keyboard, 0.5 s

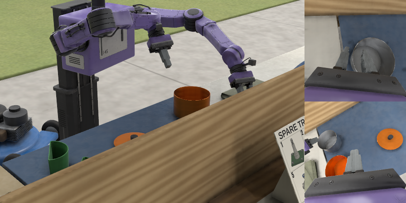R 67 647 1807, 33 71 -62, -91 7 -41, 0. L 402 785 1756, 26 70 -66, -91 -3 -40, 35. Base. Camera 902, 0 41 91, 100 0 0

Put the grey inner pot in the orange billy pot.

L> d6 f33 s12
